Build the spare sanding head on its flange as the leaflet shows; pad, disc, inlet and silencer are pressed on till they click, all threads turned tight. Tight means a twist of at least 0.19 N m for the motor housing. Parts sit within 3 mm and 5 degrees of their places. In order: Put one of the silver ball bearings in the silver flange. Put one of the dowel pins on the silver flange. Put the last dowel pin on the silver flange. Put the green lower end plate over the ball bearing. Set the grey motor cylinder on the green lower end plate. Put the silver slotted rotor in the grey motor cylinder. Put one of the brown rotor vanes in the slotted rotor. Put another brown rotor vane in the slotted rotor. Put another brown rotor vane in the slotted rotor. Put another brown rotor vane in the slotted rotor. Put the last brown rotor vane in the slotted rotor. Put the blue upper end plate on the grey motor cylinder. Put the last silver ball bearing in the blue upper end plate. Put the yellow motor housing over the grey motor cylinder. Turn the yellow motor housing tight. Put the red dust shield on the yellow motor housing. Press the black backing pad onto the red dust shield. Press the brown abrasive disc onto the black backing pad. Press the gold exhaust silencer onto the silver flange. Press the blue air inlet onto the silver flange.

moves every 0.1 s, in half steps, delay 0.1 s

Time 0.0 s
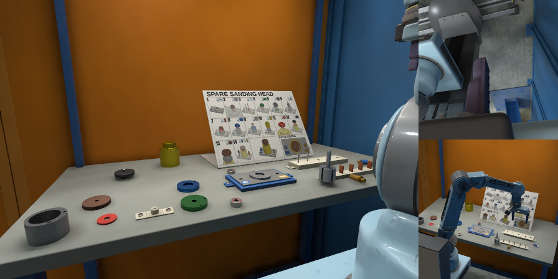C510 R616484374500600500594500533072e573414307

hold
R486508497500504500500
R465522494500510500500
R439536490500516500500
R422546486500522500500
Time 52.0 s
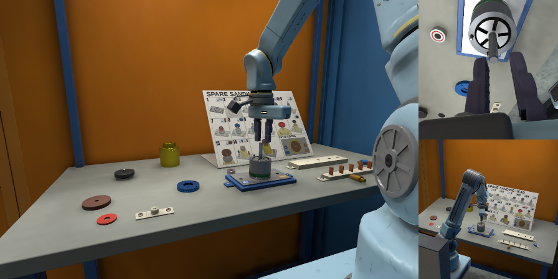C510 R534526394499600500570500428020e563423339

R532486498500474500500e525496486
R546526497500456500500
R557552496500448500500
R571560495500446500500
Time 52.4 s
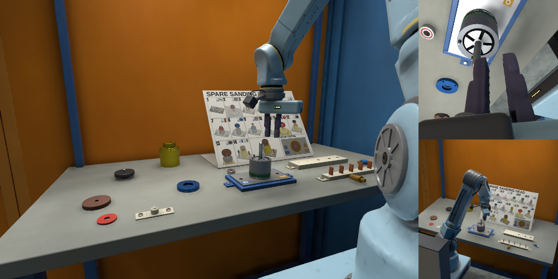C510 R542526393499600500585500447014e568422335

R582554494499446498500
R587542494501446497500
R594534494502446499500
R598528496500448500500e571520495
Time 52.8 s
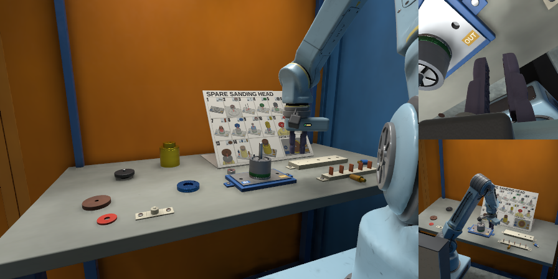C510 R561537392500600500599500486014e579426339

R597524499500450500500e573522491
R590520503502454499500e564522489
R574518504502460499500
R553518501500468500500
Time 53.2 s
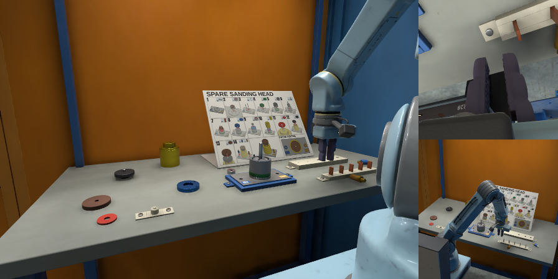C510 R581542392500600500597500523014e594431338

R526512500500482500500
hold
hold
hold
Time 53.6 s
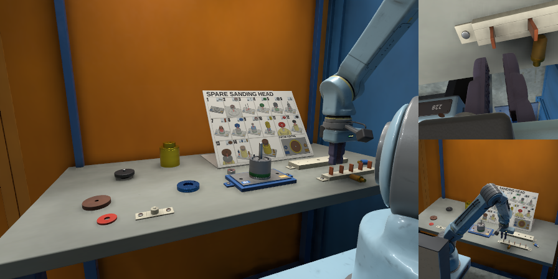C510 R586544392500600500594500534014e600434337

R501508509
R501518516
R501524513502502499500
R500520507
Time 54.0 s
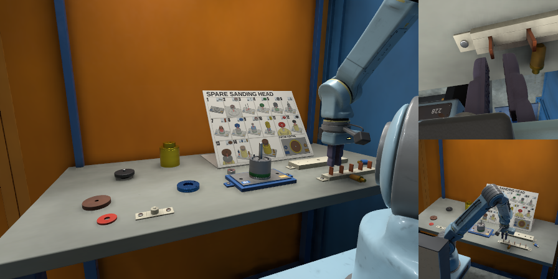C510 R587547395500600500594500533014e600435340

R502510503
R504504502
hold
hold
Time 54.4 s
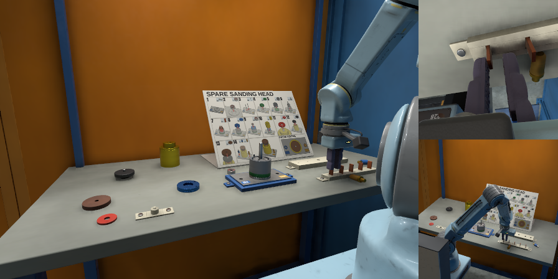C510 R587549395500600501595499533014e600437342

R500500500500500500486
hold
hold
hold
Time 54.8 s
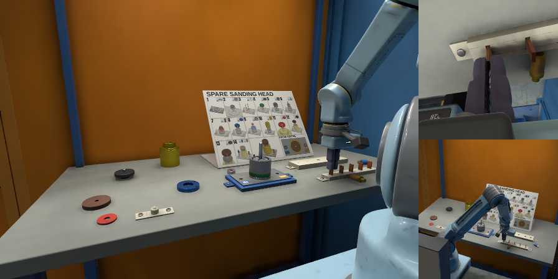C510 R587549395500600501595499533003e600437342

hold
hold
hold
hold
R499474498
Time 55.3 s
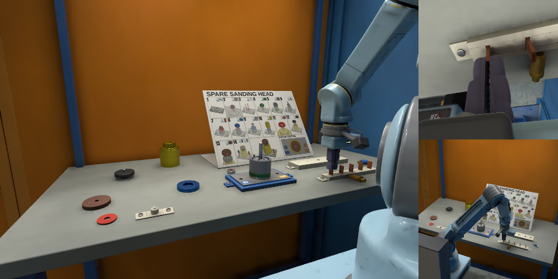C510 R587549395500600501595499533002e600437342

R493450497
R467442490500494500500
R441448486498486501500
R420456483498484501500
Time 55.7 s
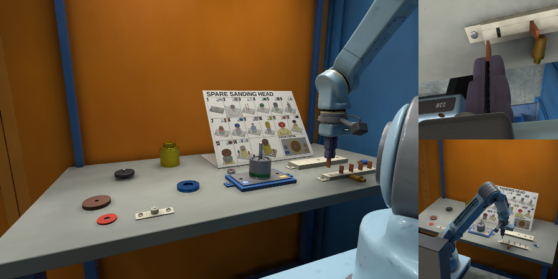C510 R582539394500600501593499536002e597432337

R411464484500482500500e461476487
R406466492500482500500
R406464494500484500500
R404464495501482502500
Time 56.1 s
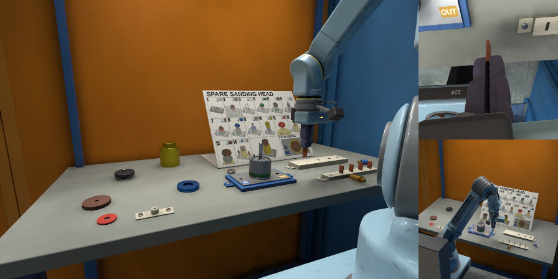C510 R562530391500600501588499548002e588426333

R407470493501482502500
R412486493498482501500
R424504492498484501500e479506526
R452524495e491512530
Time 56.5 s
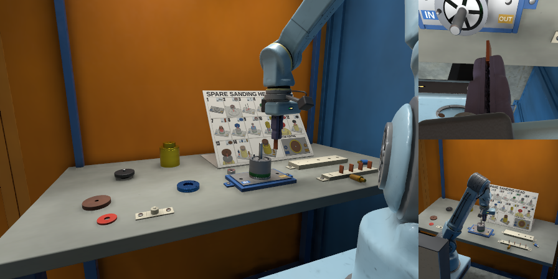C510 R542525389500600501580499560002e578424334

R479534497e497514528
R494524499
hold
hold
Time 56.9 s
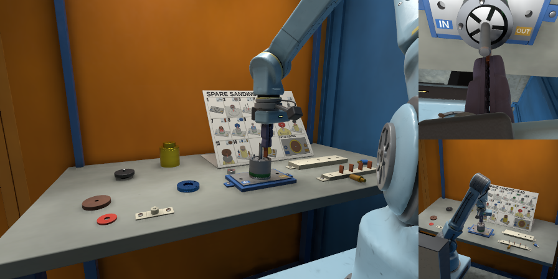C510 R538530389499600501579500561002e577426340

hold
R500500500500498500500
R498504501
R496508505
R496510505
